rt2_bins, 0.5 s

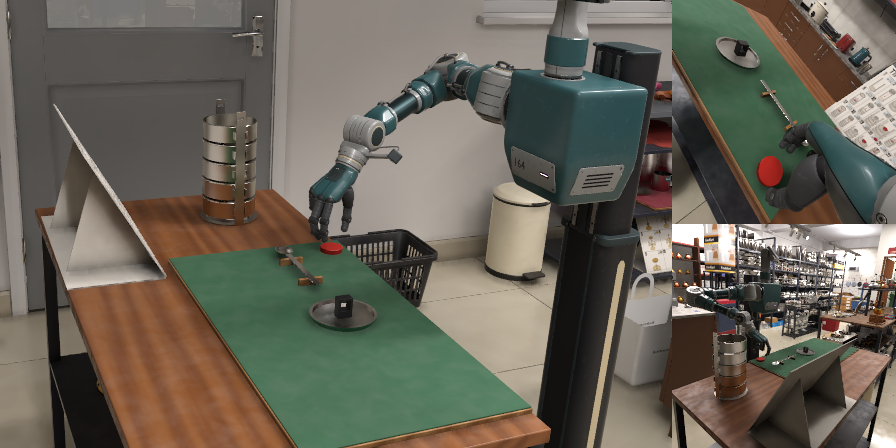R 346 -323 59, 0 0 -100, 90 43 0, 60, tips 15 9 125, 24 84 125, 7 84 125, -10 40 66, -21 39 60. Base. Camera 1129 1318 737, -41 -85 -34, -91 41 5

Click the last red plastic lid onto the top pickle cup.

0 128 129 115 128 128 128 94 128 128 128 128 128 128 128 128 128 128 128 128 128 128 128 128 128 128
